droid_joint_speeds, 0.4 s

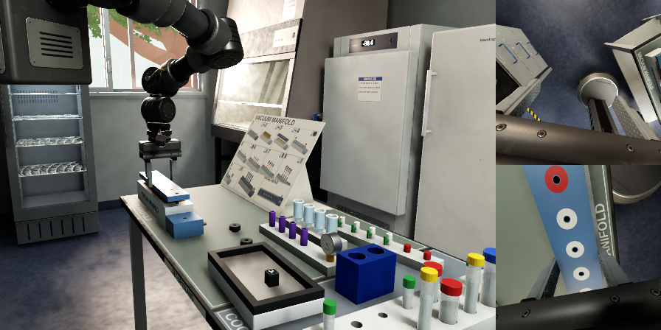R joints 79 13 -110 90 -68 -11 122, 486 -111 90, 0 0 -100, -70 72 0, 58. L joints -34 145 30 103 -60 37 144, 503 384 452, 0 0 -100, 0 -100 0, 110. Torso joints 864. Base. Camera -502 -669 362, 94 28 -20, 29 -96 0

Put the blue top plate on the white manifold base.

[-0.04, -0.01, -0.01, -0.06, 0.03, -0.02, -0.05, 0.56, 0.00, 0.00, 0.00, 0.00, 0.00, 0.00, 0.00, 0.00, 0.000, 0.000, 0.000, 0.000]
